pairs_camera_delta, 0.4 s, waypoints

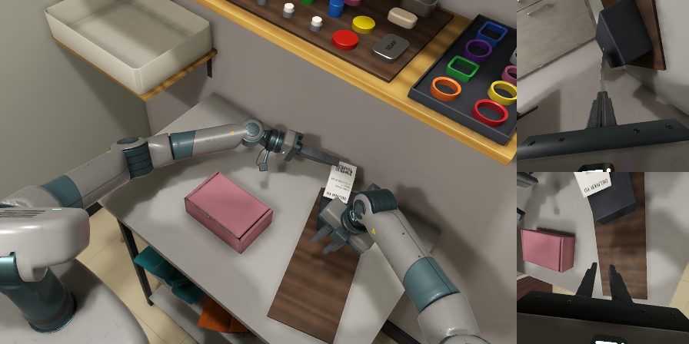R 161 183 1123, -30 43 85, 72 68 -9, 28. L 222 -30 1294, 94 32 7, -16 26 95, 0. Base. Camera 1142, 6 -62 -78

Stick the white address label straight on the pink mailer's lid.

R: position x=-120 y=-40 z=+13 rotation rx=-2.4 ry=+2.8 rz=-2.4 | L: position x=-170 y=+24 z=-25 rotation rx=-1.3 ry=+9.5 rz=+12.5 | base forward=+0 left=+0 turn_left=+0.0
